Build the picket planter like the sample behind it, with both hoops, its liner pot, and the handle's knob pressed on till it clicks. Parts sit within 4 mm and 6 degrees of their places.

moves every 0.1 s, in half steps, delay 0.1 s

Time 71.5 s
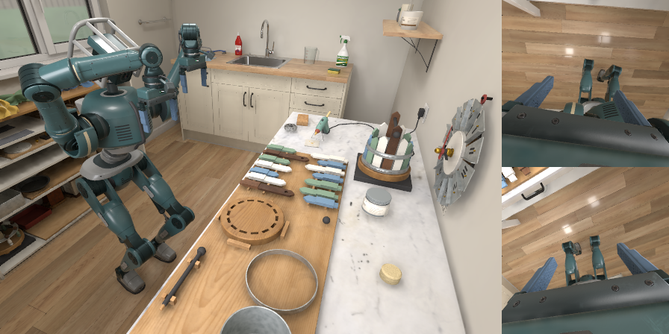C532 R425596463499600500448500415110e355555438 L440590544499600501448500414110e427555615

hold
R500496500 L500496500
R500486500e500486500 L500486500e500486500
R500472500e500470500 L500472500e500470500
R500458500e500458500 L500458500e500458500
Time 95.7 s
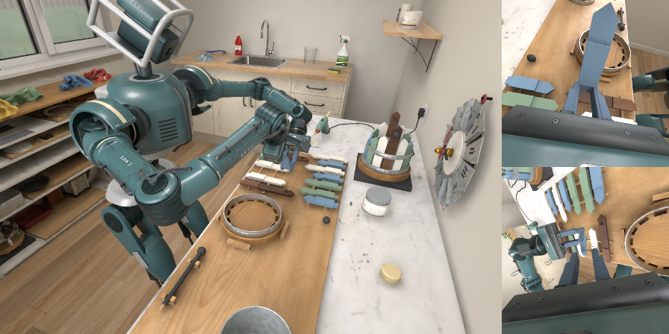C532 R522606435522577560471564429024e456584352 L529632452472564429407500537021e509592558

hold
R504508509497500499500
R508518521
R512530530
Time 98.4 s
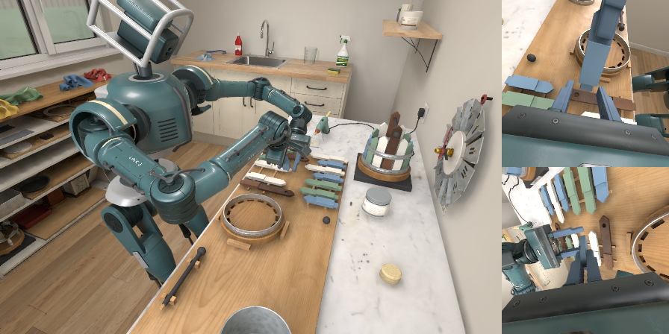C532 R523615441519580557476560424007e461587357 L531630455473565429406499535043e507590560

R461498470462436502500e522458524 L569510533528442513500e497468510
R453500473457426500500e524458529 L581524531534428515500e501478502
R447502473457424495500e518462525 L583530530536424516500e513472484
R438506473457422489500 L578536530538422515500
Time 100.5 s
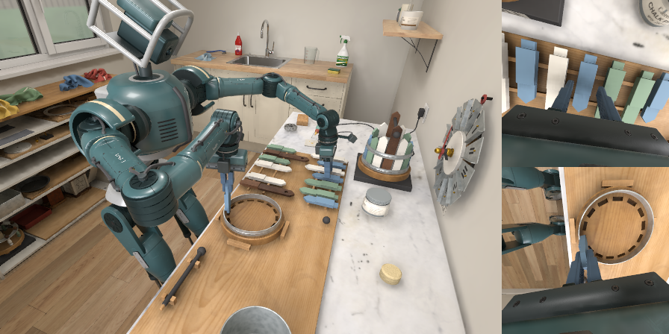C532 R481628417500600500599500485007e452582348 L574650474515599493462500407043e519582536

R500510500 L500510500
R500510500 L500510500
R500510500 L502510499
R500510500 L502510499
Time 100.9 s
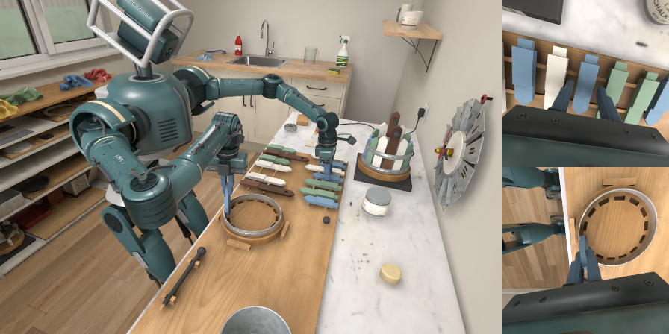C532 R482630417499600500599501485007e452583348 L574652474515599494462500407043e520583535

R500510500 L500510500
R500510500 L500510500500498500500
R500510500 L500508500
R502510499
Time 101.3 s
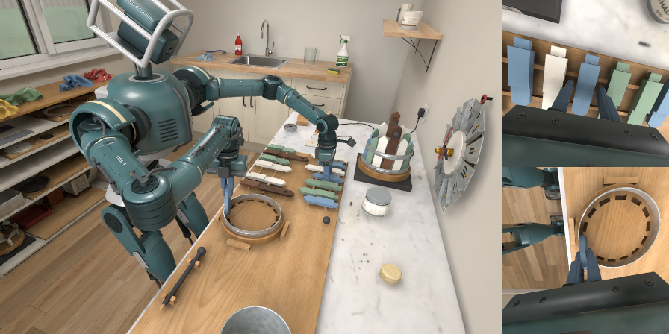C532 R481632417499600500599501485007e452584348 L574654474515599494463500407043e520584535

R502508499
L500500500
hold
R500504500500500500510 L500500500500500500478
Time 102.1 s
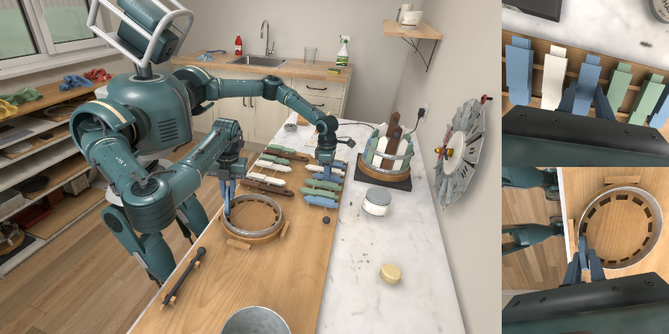C532 R482633417499600501599501485015e451585348 L574655474515599494463500407030e520584535

hold
hold
hold
hold
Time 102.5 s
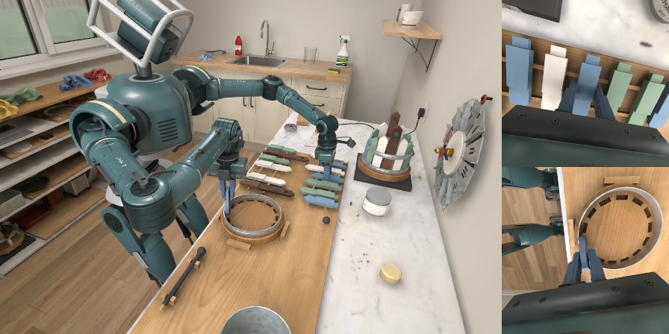C532 R482633417499600501599501485015e451585348 L574655474515599494463500407030e520584535

hold
R500476500498500501509 L499474498
R503448501499498498500 L492448495500494504500
R516418507505486496500 L465436481492470518500
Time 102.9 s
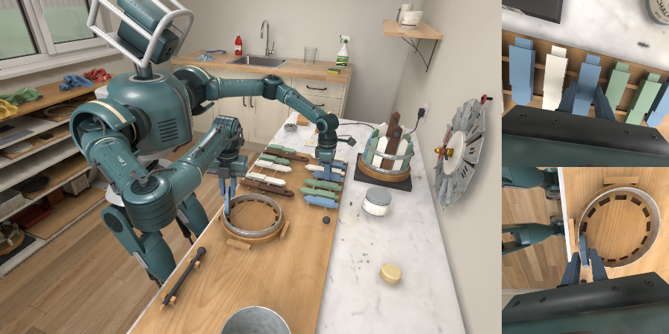C532 R482628417500600501599501485024e452582348 L573649474514599494464499407030e520582536

R528402513512472491500e504478505 L435442465486446531500e500474500
R552398523520452486500e504466505 L418448455482432541500e501478502
R568408532528434478500e508474510 L411452449479426547500
R578422536530426471500e510496509 L411454447480424548500
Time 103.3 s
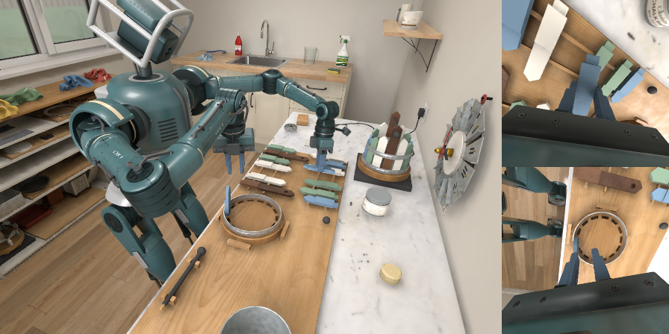C532 R492608422507599516598490517024e453575350 L558638465493598483512484402030e519578536

R581444537530424467500e516518513 L410454445480424548500
R583470536528424461500e516534513 L411452442479422547500
R582494535526428456500e513546512 L414452443479422547500
R578516534522434453500e508560510 L421456447481428544500
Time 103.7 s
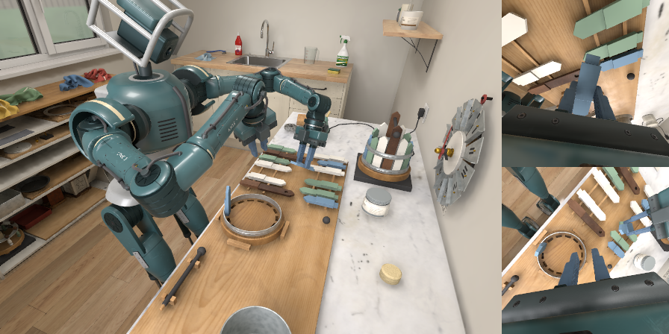C532 R509600429517589542569459559024e457582352 L539628453476589460567486428030e517578542

R572528532520440452500e507562512 L433458453481438540500
R554530524515452460500e504550511 L445466463484448532500
R536524516511468472500 L459476473490460525500
R519514510505484485500 L476486483495478515500
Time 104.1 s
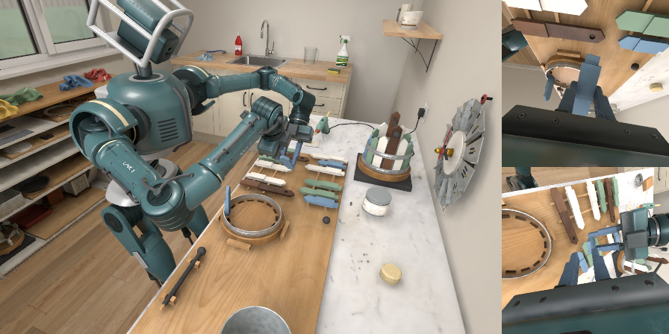C532 R521605434522577559531437571024e458592355 L527621445476578442592499460030e515577548

hold
L500500500498500501500
hold
hold
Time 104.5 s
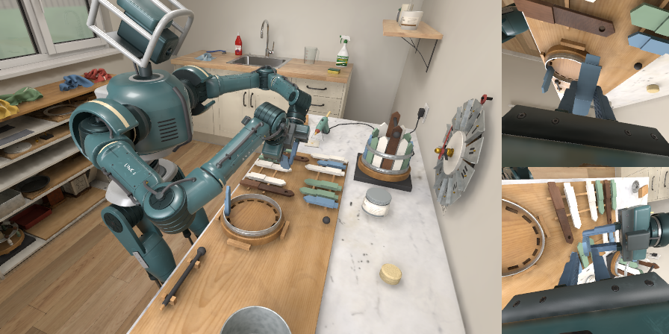C532 R522606435523577560528436571024e458593355 L526620445475576440593501463030e515578549

R504510509
R507520519501500502500
R511532528
R512538530
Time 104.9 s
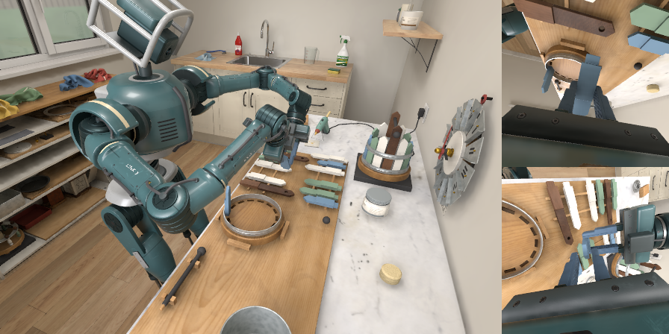C532 R523609438522577560529436571024e460595357 L526620445475576440593501463030e515578549

R510536526
R507524519
R504512509
hold
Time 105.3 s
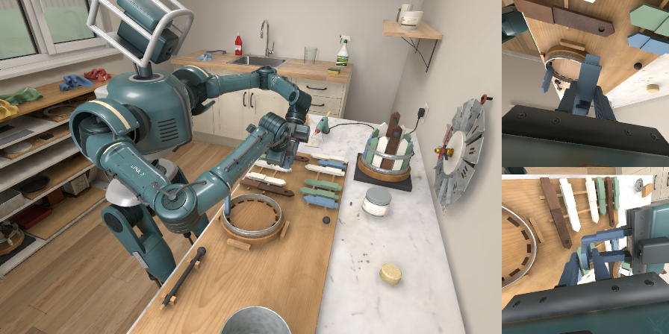C532 R525615442522577560529436571024e461597360 L526620445475576440593501463030e515577549

hold
R498500501500500500476
hold
R500500500
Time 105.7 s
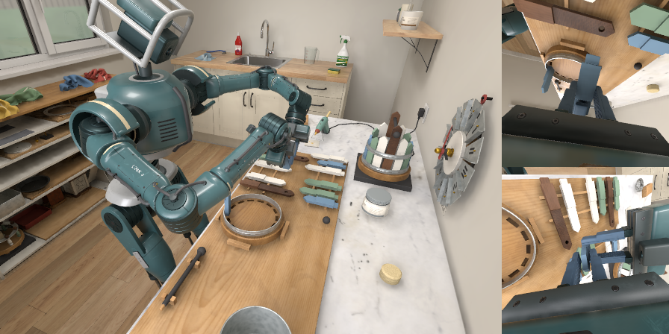C532 R525615443522577560529436571009e461597360 L526620445475576440593501463030e515577549

hold
L500500500
hold
L500500500500500500513
hold
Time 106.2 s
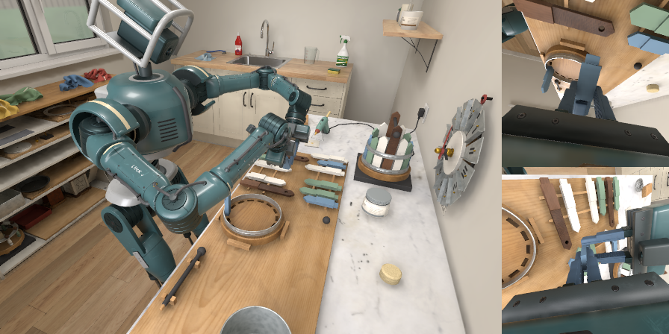C532 R525615443522577560529436571007e461597360 L526620444476576440593501463033e515578549

hold
hold
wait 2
R492496484495512504500 L510484513501504497500
R483494468488528509500 L524474523503514492488
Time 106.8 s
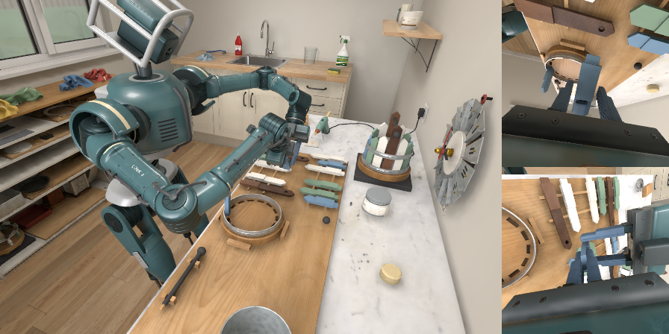C532 R524615442523577560530436571007e461597359 L526620445475576440593501462043e514577549

R478496459480550514500 L547496510510536477500
R478500461476566520500 L564530488516560464500
R481502458473574525500 L576550475519572456500
R484502455475576529500e518446512 L579556471521576453500
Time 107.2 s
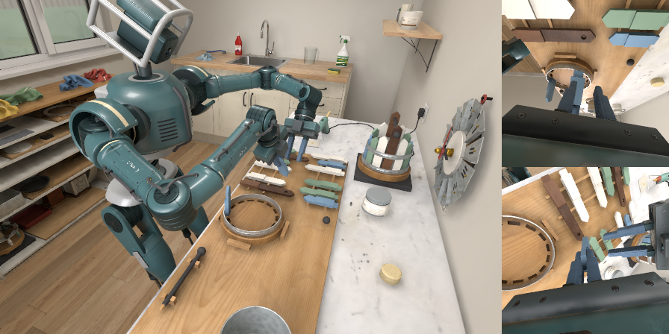C532 R520615434532588537563452561007e460588357 L537621445474585455575488435031e519577535

R487504451479580534500 L581558471520578452500
R492506447484582536500 L582558468520578452500e510498393
R497510441490584536500 L584558467522576451500e504500393
R496510435495588532500 L586554467522576451500e495504399
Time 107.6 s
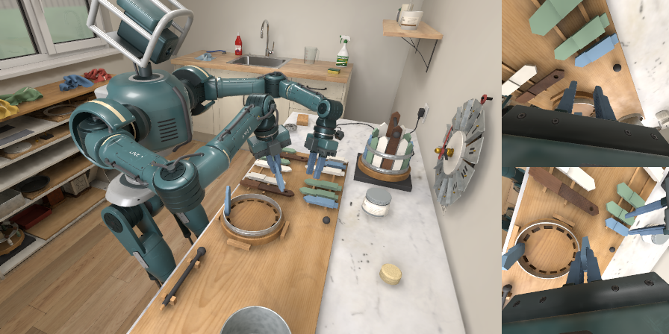C532 R518616423520598507596479519007e464580360 L554633439487597479523483404031e522577512

R494514425500592528500e491494488 L584556467519574454500e491514409
R493516421502588523500e480484476 L578554470518566457500
R494524436504570516500e477488473 L554552479512546470500
R495536459504546509500 L530548488506526483500
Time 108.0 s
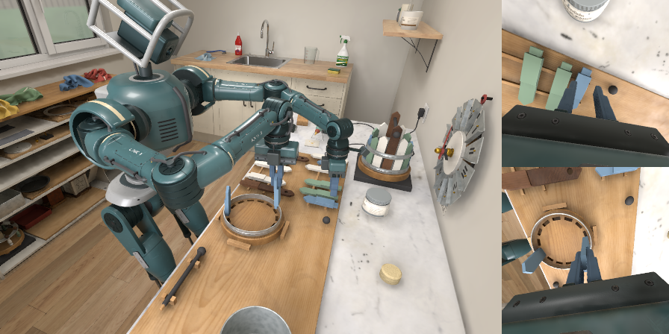C532 R517619408502600500590498457007e461579357 L570645433511599493470497405031e520581496

R497542482501524504500 L516528496503512490500
R500540496 L506510498
R500526500
hold
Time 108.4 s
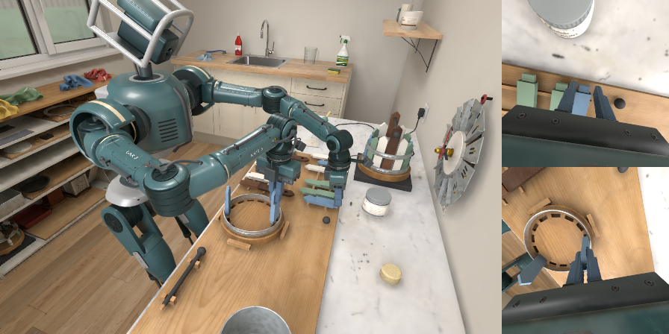C532 R516627404499600501582501443007e460582355 L573650432516599494462500407031e519583495

hold
hold
R500502500 L500502500
R500504500 L500506500
R500508500498500501500 L500510500
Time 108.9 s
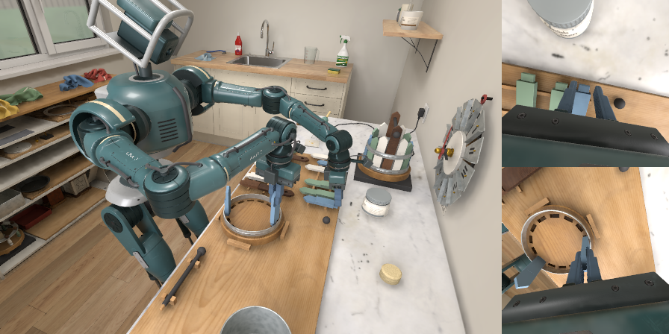C532 R516628404500600500583501444007e459583355 L573650432516599494463500407031e520583495

R500508500 L500512500
R500506500 L500512500
R500504500 L500510500
R500504500 L500510500
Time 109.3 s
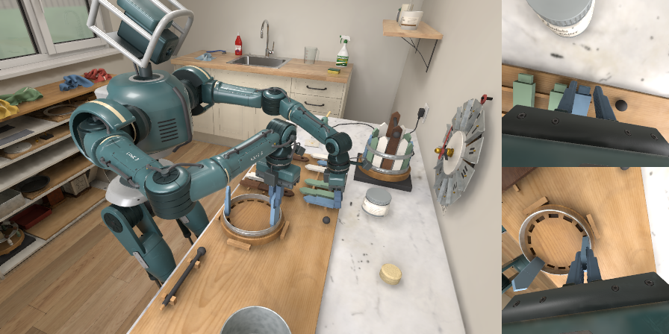C532 R516629404499600500583500444007e460583355 L573652432516599494463500407031e519585494

R500506500 L500510500
R502508499 L500510500
R502508499 L500510500
R500512500 L500510500
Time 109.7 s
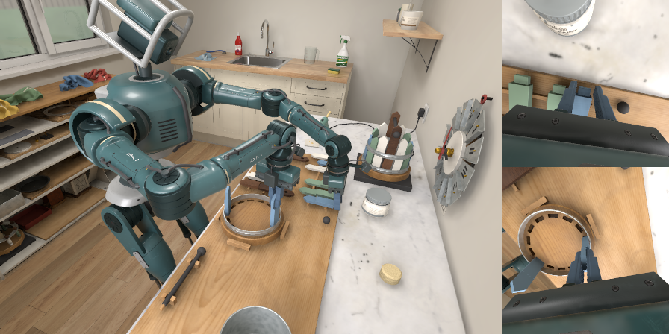C532 R516630404499600500583501444007e460584355 L572654432516598494462500407031e519586494

R502500499 L502500499
hold
hold
L498500501
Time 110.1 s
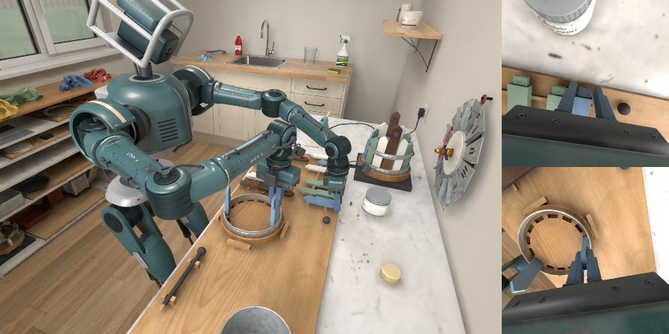C532 R516630404499600500583501444007e460584355 L573655432516599494462500407031e519586494

hold
hold
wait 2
R498498501 L500502500
R498494501 L500504500
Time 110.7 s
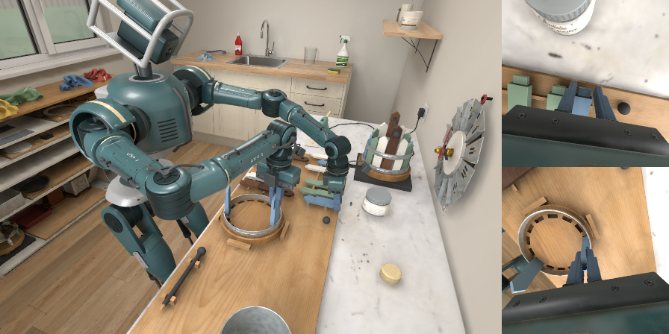C532 R516630404499600500583500444007e460584355 L573655432516599494463500407031e519586494

R500492500
R501496502
R501502502
R501506502
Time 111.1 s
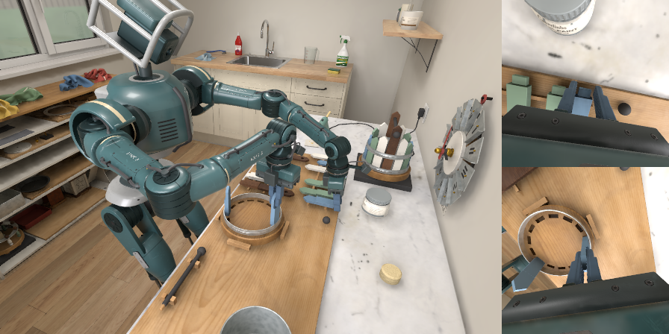C532 R516629404500600500583500444007e460583355 L573655432516599494463500407031e519586494

R500510500
R500510500
R500512500
R497516499
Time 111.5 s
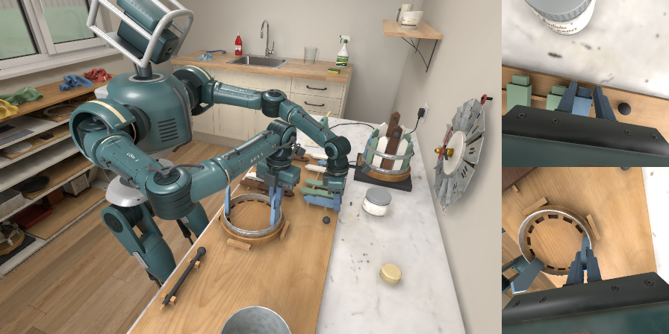C532 R516630404499600500583501444007e460584356 L572655432516598494463500407031e519586494

R500500500500500500500
hold
hold
hold
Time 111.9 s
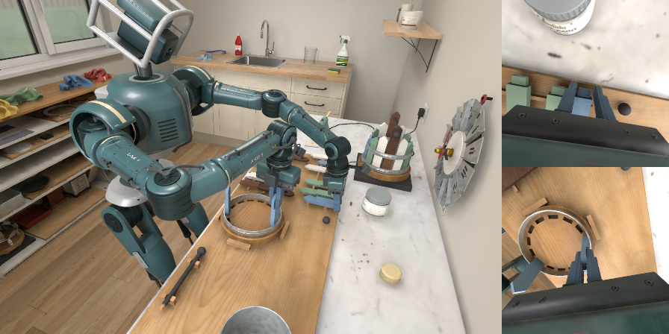C532 R516630404499600500583501444007e460584356 L573655432516599494462500407031e519586494

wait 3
R499502498
R499506498
R498508501
R498508501
R500508500
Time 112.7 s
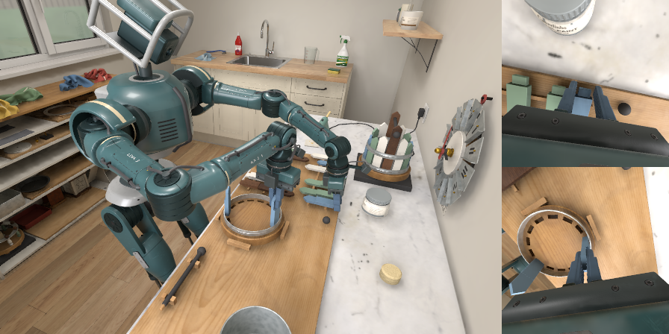C532 R516631404499600500583501444007e460585355 L573655432516599494462500407031e519586494

R500508500
R500508500
R500508500
R500508500
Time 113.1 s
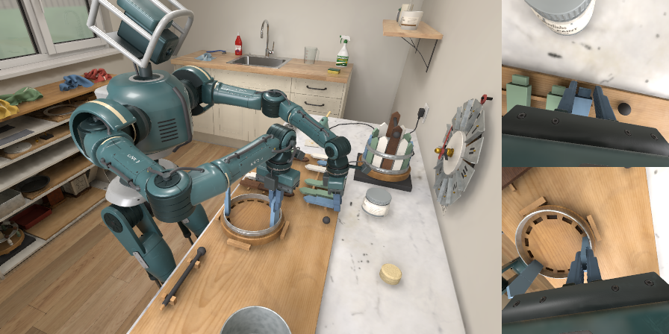C532 R516633404499600500583501444007e460585355 L573655432516599494463500407031e519586494

R500508500
R500510500
hold
R500508500
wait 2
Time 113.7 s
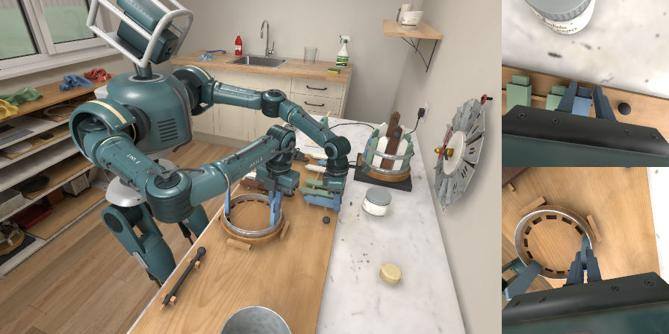C532 R516633404499600500583501444007e460586355 L572655432516598494462500407031e519586494

hold
R502508499
R501506497
R499508498
R497508499
hold
R498508501
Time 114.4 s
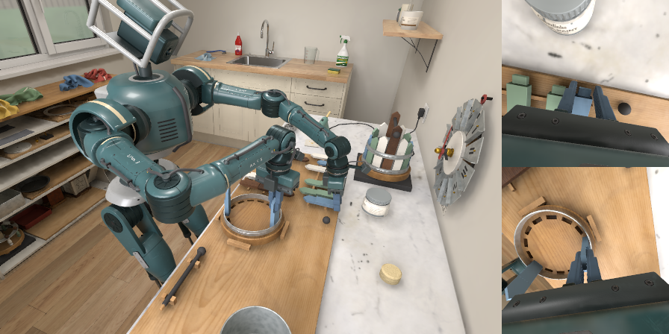C532 R516633404500600500583500444007e459586355 L572655432516598494462500407031e519586494

R497508503
R499508503
R501508502
R501508504
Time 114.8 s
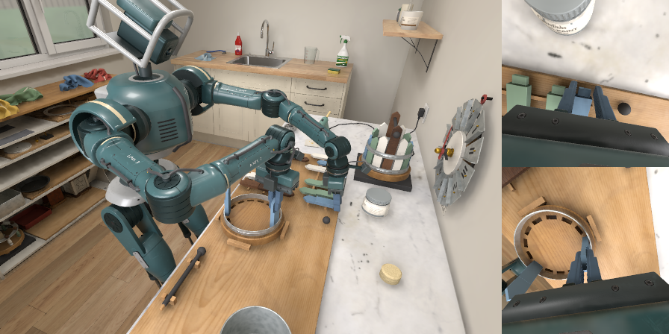C532 R516633405500600500583500443007e460586355 L572655432516598494462500407031e519586494

R501508504
R503508501
R504506500
hold
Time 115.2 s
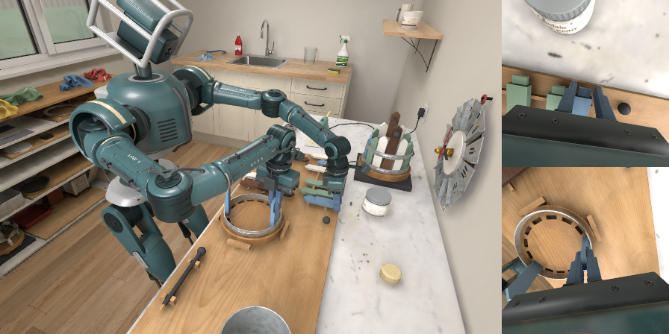C532 R516633405499600500583501444007e460586356 L572655432516598494462500407031e519586494

R504508499
R500508496
hold
R500506496
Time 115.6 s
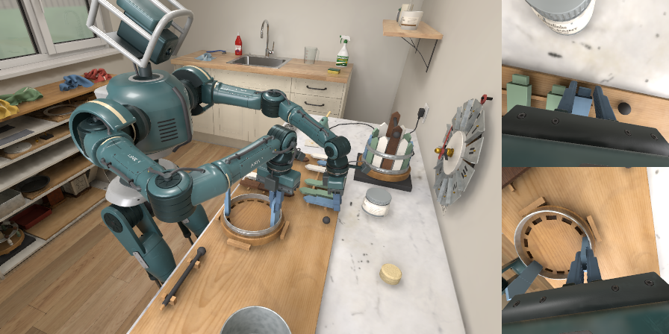C532 R517633404499600501583501444007e460586355 L572655432516598494463500407031e519586494

R498508494
R495508493
hold
R496508495
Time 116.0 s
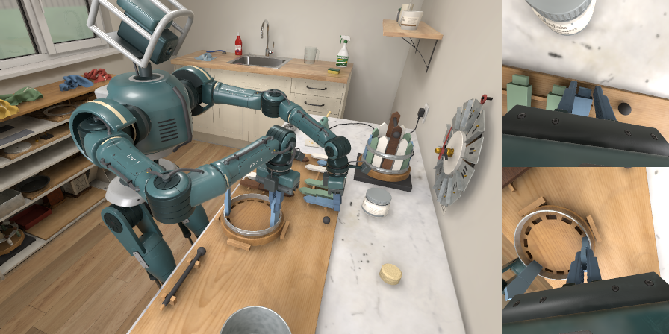C532 R516633404500600501583500444007e459586355 L573655432516598494463500407031e519586494

R492508497
hold
R493510498
R492510501
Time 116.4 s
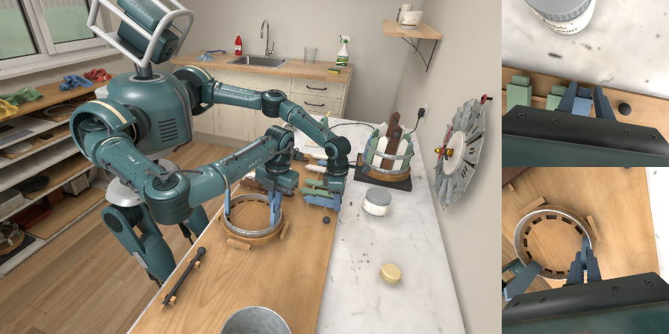C532 R516633404501600501583500444007e459586354 L573655432516599494463500407031e519586494

hold
R494510500
R495508504
hold
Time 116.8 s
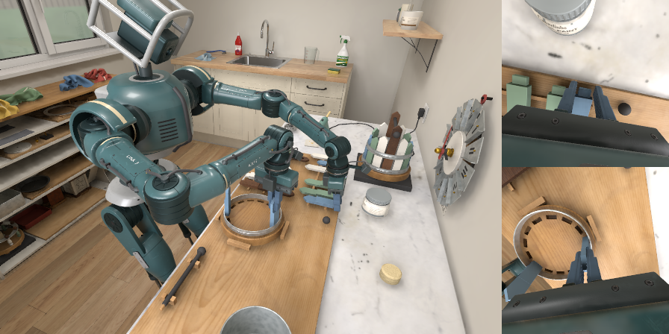C532 R516633404501600500583499444007e459586355 L573655432516598494462500407031e519586494

R497510503
R500510504
R500508506
R501508508
